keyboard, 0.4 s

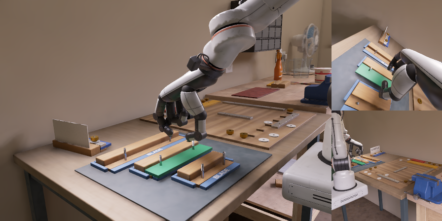R 27 244 680, 0 100 0, -73 0 68, 27, tips 23 33 155, 24 101 156, 9 62 103, -14 58 87, -31 57 80. Camera 317, -1 24 97, 100 4 0

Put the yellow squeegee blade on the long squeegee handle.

> d14 r25 w70 thumb 0 -1 0 index 0 1 0 ring 0 0 5 little 1 0 2
